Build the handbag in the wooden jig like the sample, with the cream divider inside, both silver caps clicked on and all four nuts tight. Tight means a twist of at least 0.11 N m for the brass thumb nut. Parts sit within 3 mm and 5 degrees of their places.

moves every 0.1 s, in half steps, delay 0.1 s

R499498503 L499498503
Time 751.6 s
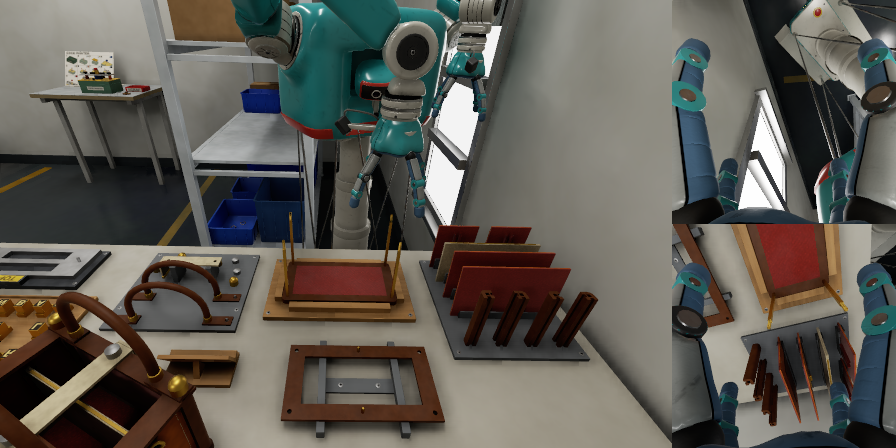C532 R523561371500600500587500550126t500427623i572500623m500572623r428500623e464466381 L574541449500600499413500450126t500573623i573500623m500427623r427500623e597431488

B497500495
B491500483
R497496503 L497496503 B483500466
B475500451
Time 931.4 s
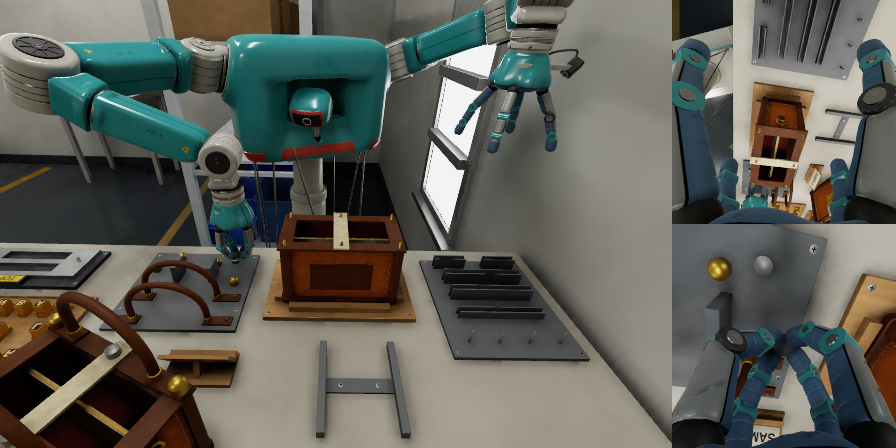C532 R450603385500600500584500445011t500489623i512500623m500513623r487500623e383520386 L570537382500600499582500442126t500572624i573500623m500427624r427500623e592493452

R554416480
R555416482
R553422482e541466489
R548440484e543472490
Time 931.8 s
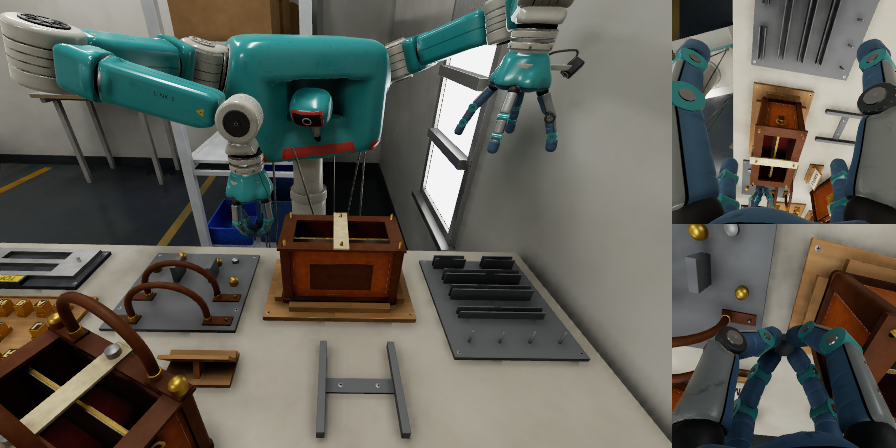C532 R462585380500600500584500445011t500489623i512500623m500513623r487500623e391513383 L570538382500600499582500442126t500572624i573500623m500427624r427500623e592493452

R542460486e541484491
R545476483e545494490
R556486479
R571490473
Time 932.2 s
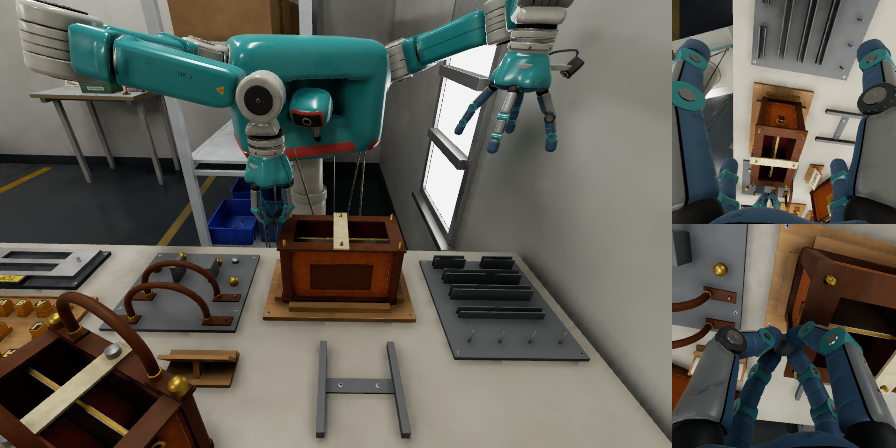C532 R472578376500600500584500445011t500489623i512500623m500513623r487500623e401508381 L570538382500600499582500442126t500572624i573500623m500427624r427500623e592493452

R586490468
R589492469
R583492471
R567498475
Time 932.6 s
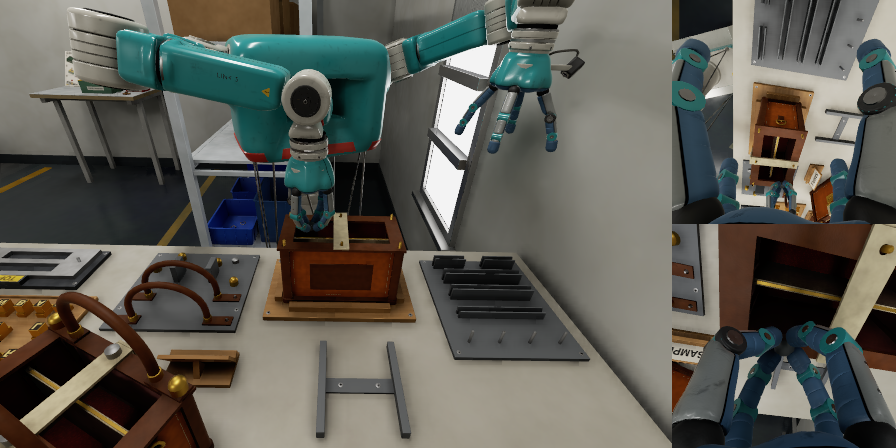C532 R491576369500600500584500445011t500489623i512500623m500513623r487500623e418510379 L570538382500600499582500442126t500572624i573500623m500427624r427500623e592493452

R554504480
R538506488
R525506493
R511504496
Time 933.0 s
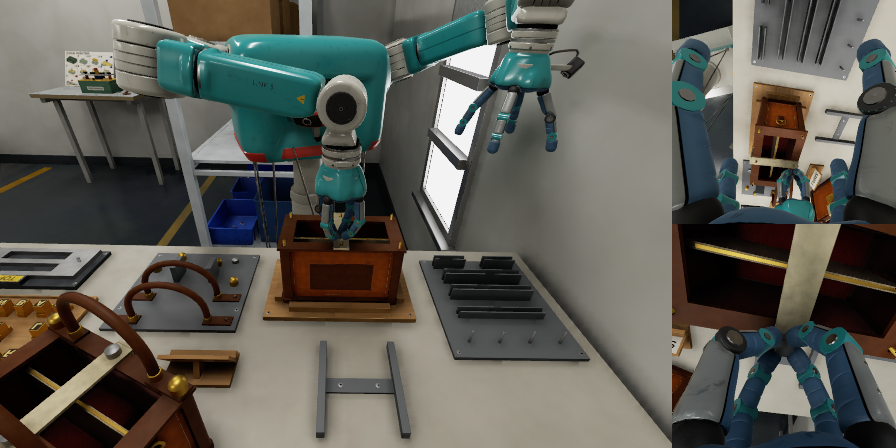C532 R503578364500600500584500445011t500489623i512500623m500513623r487500623e433514379 L570538382500600499582500442126t500572624i573500623m500427624r427500623e592493452

hold
R499498503
hold
hold
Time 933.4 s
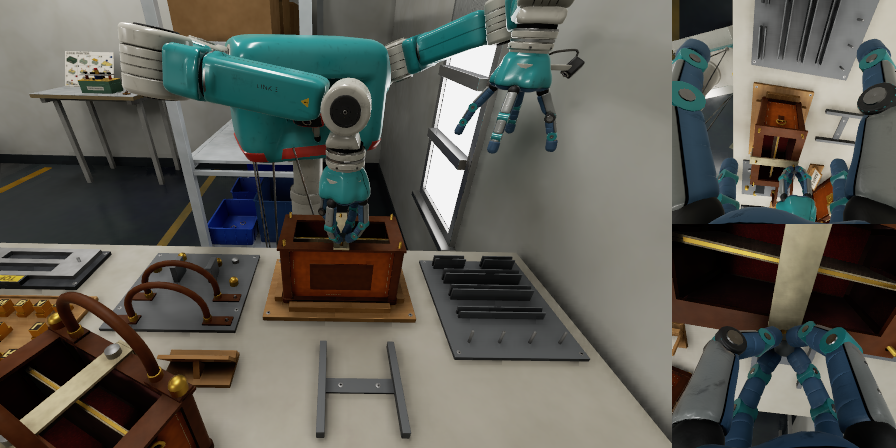C532 R503578364500600500584500445011t500489623i512500623m500513623r487500623e433514380 L570538382500600499582500442126t500572624i573500623m500427624r427500623e592493452

R499502503499500503500
R499508503
R500510504
R499510503
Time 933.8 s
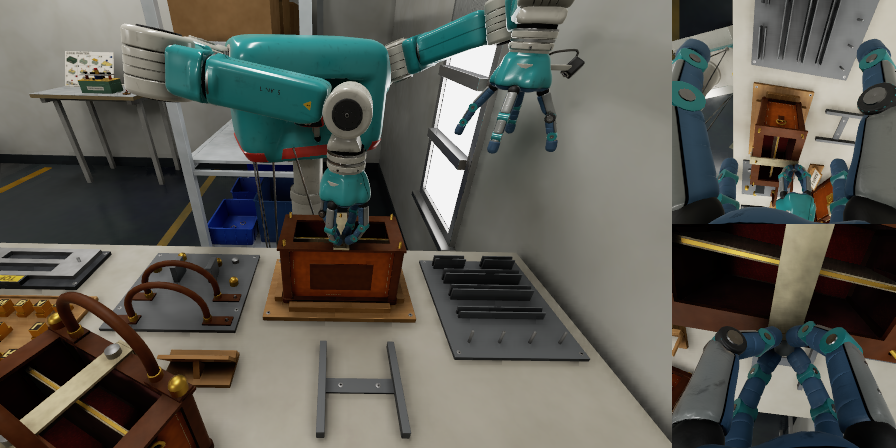C532 R503580364499600499584501445011t500489623i512500623m500513623r487500623e434514380 L570538382500600499582500442126t500572624i573500623m500427624r427500623e592493452

hold
hold
R499498503
R499498503501500502500
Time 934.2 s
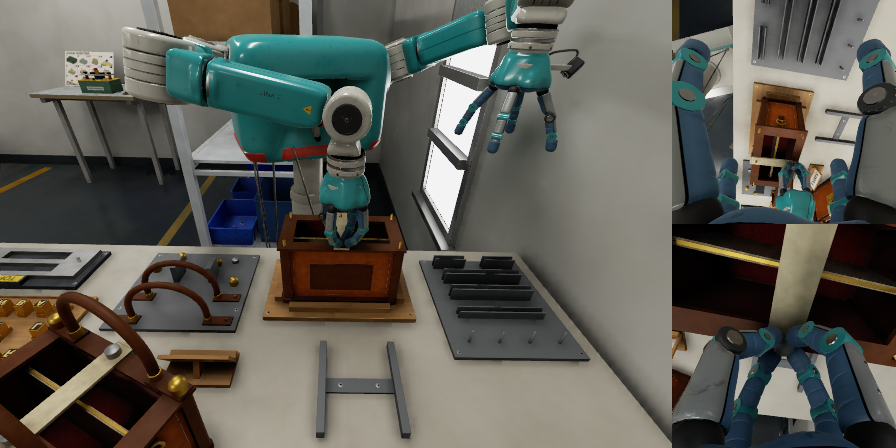C532 R503581364499600499584501445011t500489623i512500623m500513623r487500623e434515380 L570538382500600499582500442126t500572624i573500623m500427624r427500623e592493452

hold
hold
Rt500507497i491500496m499489495r510500495
Rt500502499i497500499m500496499r503500499
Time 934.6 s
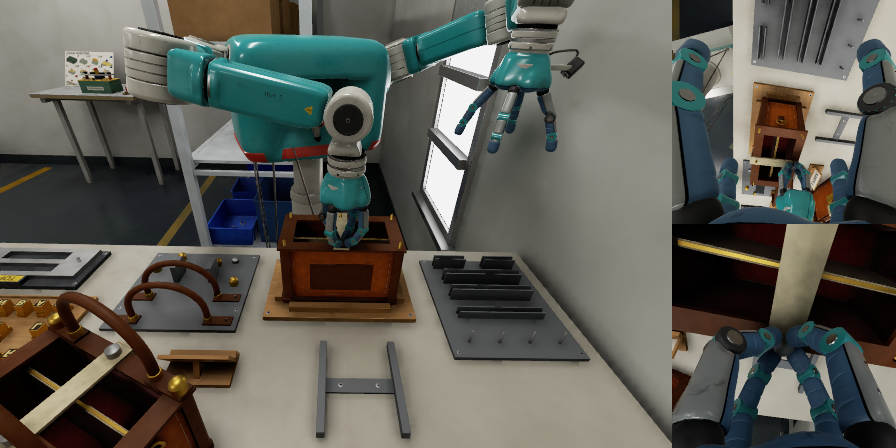C532 R503581364498600500584502445011t500489623i512500623m500513623r487500623e434515380 L570538382500600499582500442126t500572624i573500623m500427624r427500623e592493452

Rt500499500i501500500m500501500r499500500
Rt500498500i502500500m500502500r498500500
Rt500497500i503500500m500503500r497500500
Rt500497500i503500500m500503500r497500500
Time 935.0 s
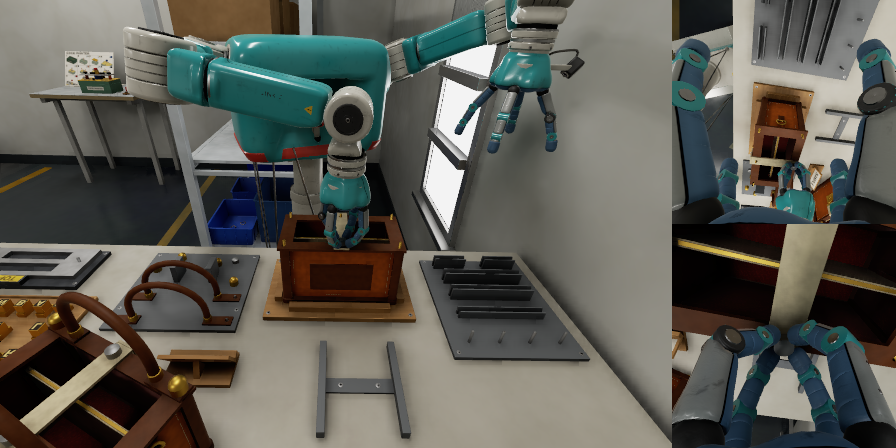C532 R503581364498600500584502445015t500487623i514500623m500515623r485500623e434515380 L570538382500600499582500442126t500572624i573500623m500427624r427500623e592493452

hold
Rt500498500i502500500
hold
hold
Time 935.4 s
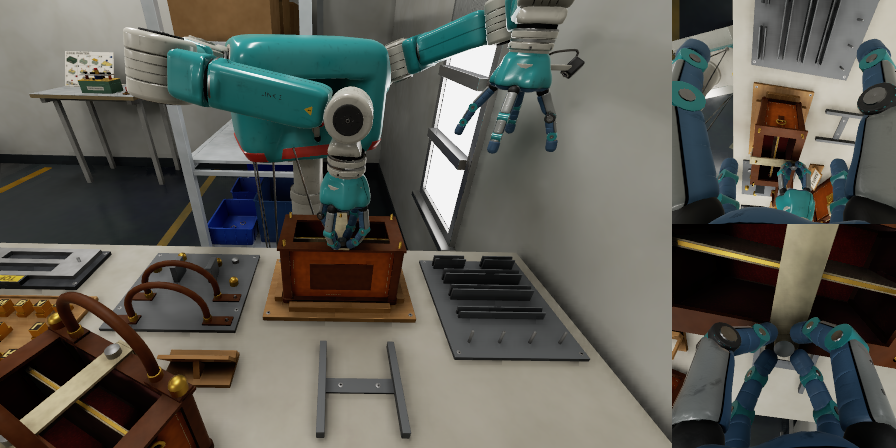C532 R503581364498600500584502445020t500484623i516500623m500517623r483500623e434515380 L570538382500600499582500442126t500572624i573500623m500427624r427500623e592493452

hold
R498490501
R498484501
R501482502i501500500e503488501
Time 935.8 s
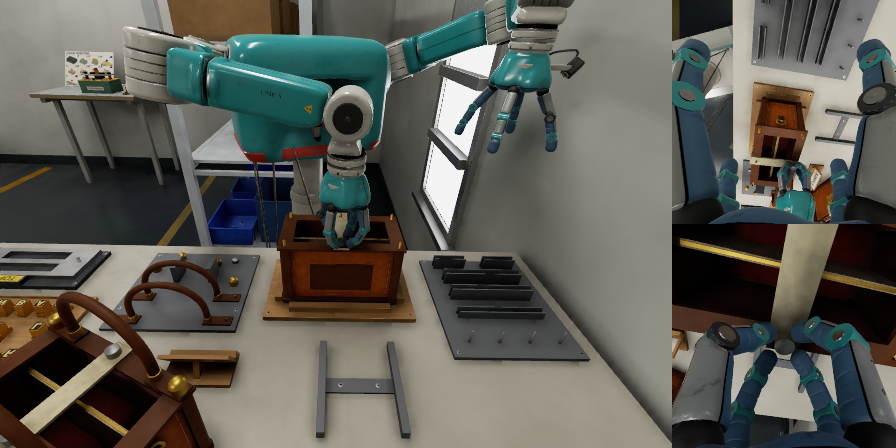C532 R503580364498600500584502445020t500483623i517500623m500517623r483500623e434515380 L570538382500600499582500442126t500572624i573500623m500427624r427500623e592493452

R501484502t500499500e501486502
R498488501
hold
hold
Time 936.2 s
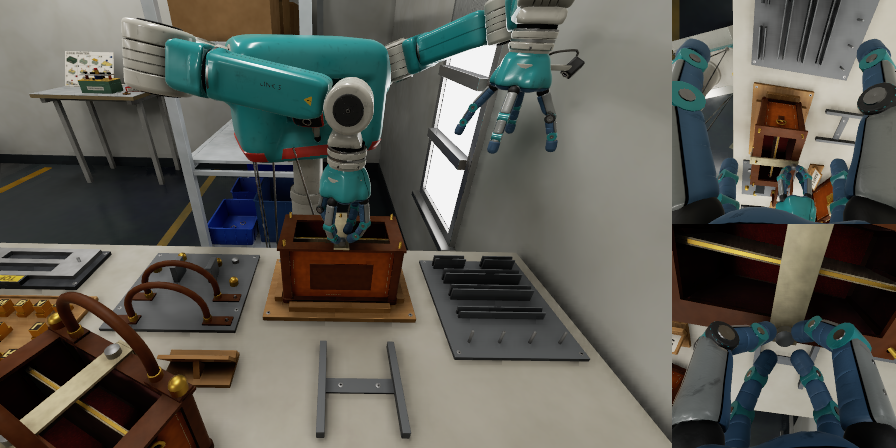C532 R503578364498600500584502445021t500482623i517500623m500517623r483500623e434513380 L570538382500600499582500442126t500572624i573500623m500427624r427500623e592493452

Rt500504500i496500500m500495500r504500500
Rt500505500i495500500r505500500
Rt500505500m500494500r505500500
Rt500505500i495500500m500494500r506500500
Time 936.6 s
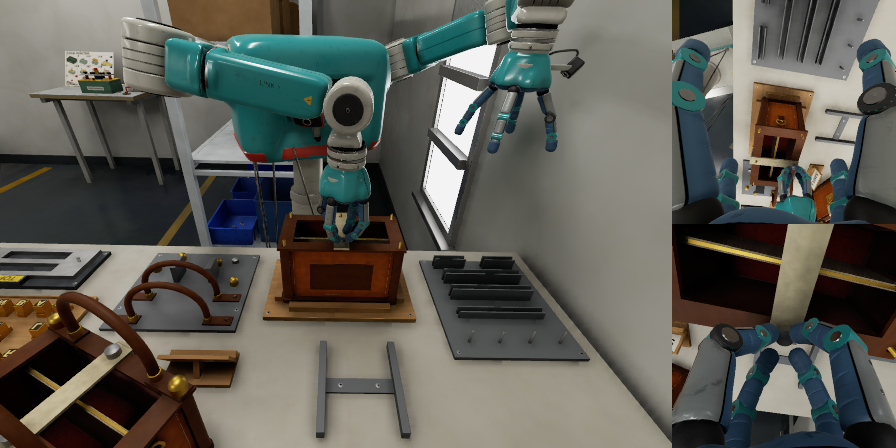C532 R503578364498600500584502445014t500486623i514500623m500514624r486500623e434513380 L570538382500600499582500442126t500572624i573500623m500427624r427500623e592493452

Rt500505500i495500500m500494500r506500500
Rt500505500i495500500m500494500r506500500
Rt500505500i494500500m500494500r506500500
Rt500505500i494500500m500494499r506500499
